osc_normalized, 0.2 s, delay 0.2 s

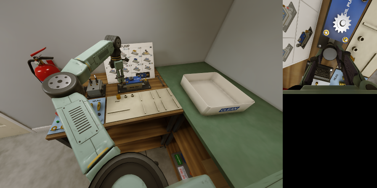R 841 -33 101, 0 0 -100, -96 -28 0, 37. Camera 235 -23 512, 68 -20 -70, -28 -96 0

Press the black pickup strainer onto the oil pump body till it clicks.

[0.000, -0.001, -0.027, 0.000, 0.000, 0.000, 0.53]
